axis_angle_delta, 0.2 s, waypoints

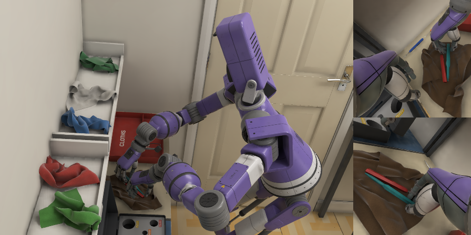R 543 -24 15, 0 0 -100, 75 66 0, 12, tips 15 33 124, 21 60 126, 4 60 125, -13 61 121. L 481 140 103, 0 0 -100, -97 25 0, 27, tips 15 -26 125, 21 -68 126, 4 -68 126, -12 -68 122. Base. Camera 472 1266 1305, -7 -80 -59, -100 1 9

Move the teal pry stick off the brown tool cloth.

right position: 0.0 0.0 -0.1; rotation: -0.85 0.52 -0.06 0.1; gripper: 0.0; thumb: 0.0 0.1 0.0; index: 0.0 -0.4 0.0; middle: 0.0 -0.5 0.0; ring: 0.0 -0.5 0.0
left position: 0.0 0.0 0.0; gripper: 2.7; index: 0.0 0.0 0.0; middle: 0.0 0.0 0.0; ring: 0.0 0.0 0.0
base: 0.0 0.0 0.0
